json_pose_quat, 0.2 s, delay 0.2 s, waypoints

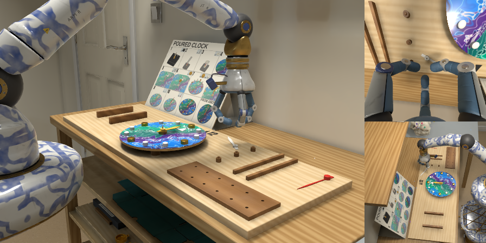R 604 -128 78, -6 -9 -99, 48 87 -11, 24, tips 0 -20 132, 17 10 132, -17 9 132. Base. Camera -52 -783 355, 57 78 -28, 81 -59 -1
{"arm": {"position": [0.604, -0.128, 0.078], "rotation": [0.018, -0.249, -0.967, 0.051], "gripper": 0.024, "thumb": [0.000, -0.020, 0.132], "index": [0.017, 0.010, 0.132], "middle": [-0.017, 0.009, 0.132]}, "base": [0.000, 0.000, 0.000]}

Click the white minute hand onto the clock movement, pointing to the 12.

{"arm": {"position": [0.604, -0.128, 0.077], "rotation": [0.018, -0.251, -0.966, 0.052], "middle": [-0.018, 0.010, 0.132]}}
